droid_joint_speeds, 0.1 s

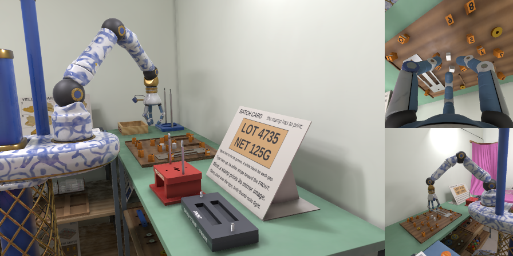R joints -35 38 10 93 -8 51 14, 434 335 150, -1 -1 -100, 83 56 -1, 34, tips 0 -25 146, 22 13 147, -22 13 147. Torso joints 577. Base. Camera 112 -1293 422, 30 93 -18, 95 -32 -3

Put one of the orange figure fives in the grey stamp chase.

[-0.34, 0.68, -0.11, -0.74, 0.01, 0.06, 0.49, 0.75, 0.000, 0.000, 0.000, 0.000, 0.000, 0.000, 0.000, 0.000, 0.000, 0.000, 0.000, 0.000, 0.00]
